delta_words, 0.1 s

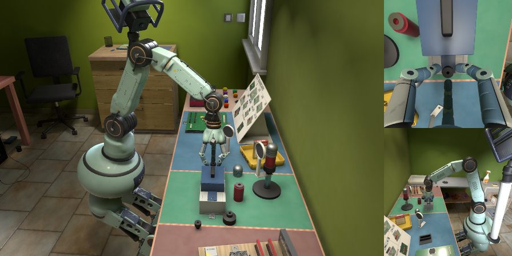R 77 718 1020, -1 97 -23, -81 12 57, 34, tips 0 -25 146, 22 13 147, -22 13 147. Base. Camera 820, -1 48 88, 100 2 0

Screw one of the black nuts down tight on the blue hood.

R right 1 down 2 near 1 ccw 10 tipleft 2t500500500i500500500m500500500 B500500500
